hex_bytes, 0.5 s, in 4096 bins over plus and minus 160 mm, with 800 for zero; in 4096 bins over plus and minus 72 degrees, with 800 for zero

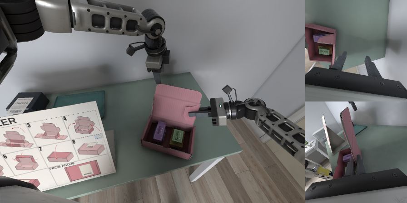R 159 455 321, -92 36 18, 26 19 95, 6. L 30 355 440, 16 97 16, 24 -19 95, 55. Base. Head 12 50. Camera 590, 0 77 64, 100 0 0

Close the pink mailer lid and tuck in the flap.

800800800800800800FFF3037A382470A89A82578C800800800800800
